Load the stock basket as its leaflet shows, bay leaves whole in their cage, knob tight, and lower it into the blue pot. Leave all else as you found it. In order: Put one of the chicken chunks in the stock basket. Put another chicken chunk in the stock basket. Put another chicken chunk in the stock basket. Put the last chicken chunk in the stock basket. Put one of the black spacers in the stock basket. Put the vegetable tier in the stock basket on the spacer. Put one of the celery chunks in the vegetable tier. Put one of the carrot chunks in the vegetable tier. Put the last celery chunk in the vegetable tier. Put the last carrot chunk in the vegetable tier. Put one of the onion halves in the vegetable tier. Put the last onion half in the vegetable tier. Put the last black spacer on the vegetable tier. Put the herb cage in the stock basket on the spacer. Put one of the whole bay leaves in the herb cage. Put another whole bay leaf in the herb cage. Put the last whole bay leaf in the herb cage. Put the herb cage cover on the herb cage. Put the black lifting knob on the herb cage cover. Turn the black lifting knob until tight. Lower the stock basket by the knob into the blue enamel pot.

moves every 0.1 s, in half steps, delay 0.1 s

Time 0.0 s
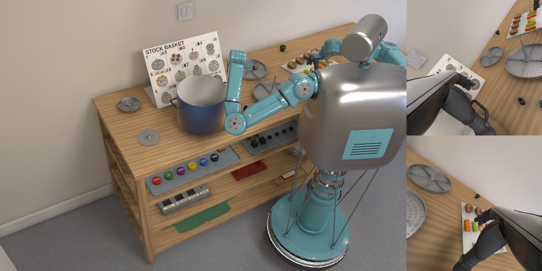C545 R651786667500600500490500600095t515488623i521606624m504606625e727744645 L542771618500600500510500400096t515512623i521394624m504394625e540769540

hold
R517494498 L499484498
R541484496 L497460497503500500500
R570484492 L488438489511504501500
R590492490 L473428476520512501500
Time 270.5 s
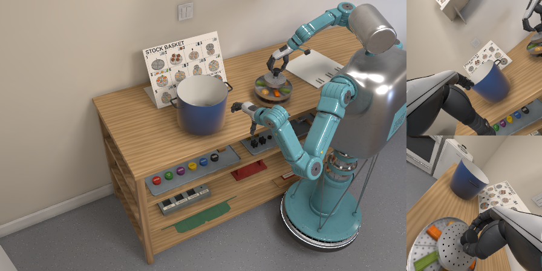C545 R600777652501600500400501499029t515524624i524569625m507569625e682722697 L547758533480594528555534424096t515512623i521394624m504394625e607778492

R498500501498610501500
R498500501501614502500t502520495
R498500501501616502500e423500427
R498500501500616500500e429490422
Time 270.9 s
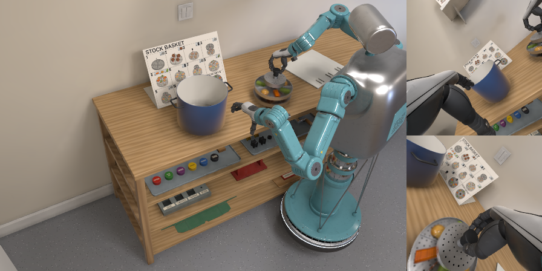C545 R600777652500600500430500571029t515524624i523569625m506569625e668721687 L547758533480594528555534424096t515512623i521394624m504394625e607778492

R498500501500614500500e438490421
R498500501502614499500
R501502502502614499500e452508425
R503502500500614500500e460490424
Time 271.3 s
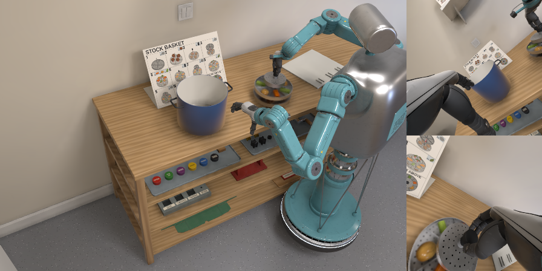C545 R600777652500600500507500600029t514524624i523569625m506569625e655721670 L546757533480594528555534424096t515512623i521394624m504394625e608778492

R501500502500612500500t501519495m500492497e467482423
R500500500500576500500e480488443
R500500500500530500500
hold
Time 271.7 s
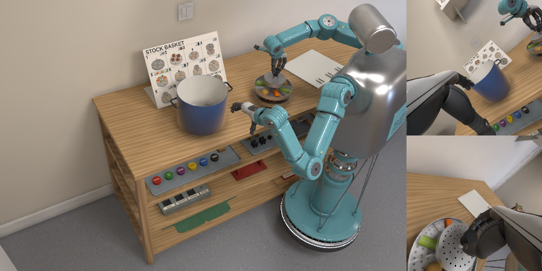C545 R600777652500600500572500569029t515524624i523569625m506569625e648719656 L546758533480594528555534424096t515512623i521394624m504394625e607778492

hold
Rt501516496i499494499m500493498
Rt500507499i500497500m500497499
Rt500499500i500501500m500501500
R502500499500500500500t500499500
Rt500499500i500502500m500502500
R500500500t500498500i500502500m500502500
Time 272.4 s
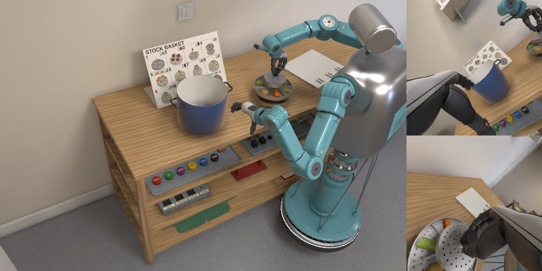C545 R600777652500600500574500567033t515522625i524570625m506570625e648719655 L547758533480594528555534424096t515512623i521394624m504394625e607778492

Rt500495500i500505500m500505500
hold
Rt500498500i500502500
hold
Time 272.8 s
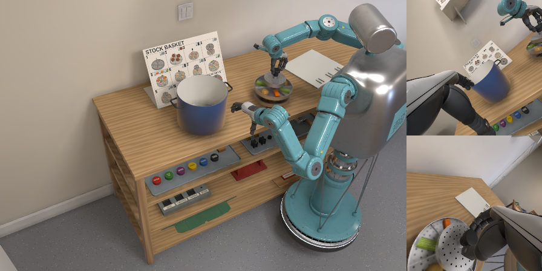C545 R600777652500600500574500567042t514518625i524575625m506575625e648719655 L547758533480594528555534424096t515512623i521394624m504394625e607778492

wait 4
R500500500500498500500t501500500
R500502500500464500500e507500523
R500502500500422500500e522498552
R501500502500398500500e531498569
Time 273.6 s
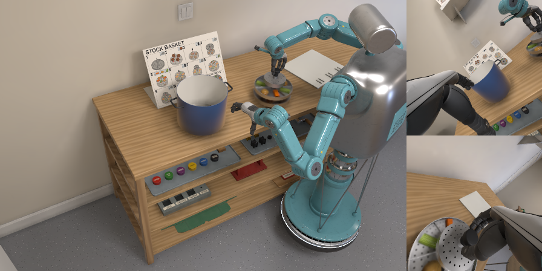C545 R600778652501600500560500580042t515518625i524575625m506576625e649719657 L546758533480594528555534424096t515512623i521394624m504394625e607778492

R500498500500392500500e538494570
R500500500500392500500e543502574
R500500500500394500500
R501502502499394498500
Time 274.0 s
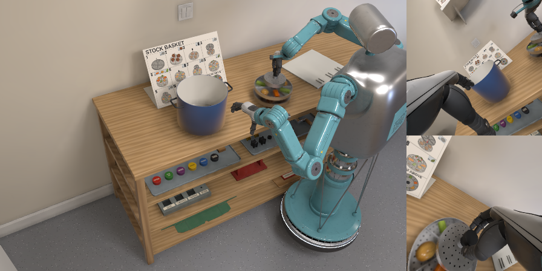C545 R600777652500600500485500599042t515518625i524575625m506576625e656718672 L547758533480594528555534424096t515512623i521394624m504394625e607778493

R500498500499392498500e568484571
R502500499499392498500
R502500499500392500500
R501502502497392500500e573514559
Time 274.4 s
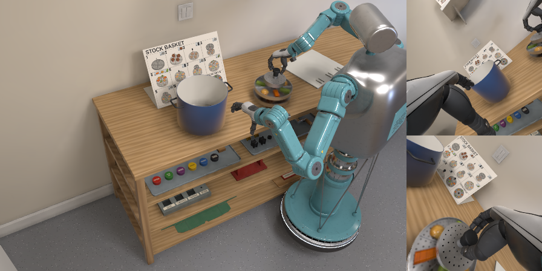C545 R600777651501600501418500558042t515518625i524575625m506576625e670717687 L547758533480594528555534424096t515512623i521394624m504394625e608778493

R500502503497394500500
R498500501497402500500
R498498501497410500500
R498500501497416500500
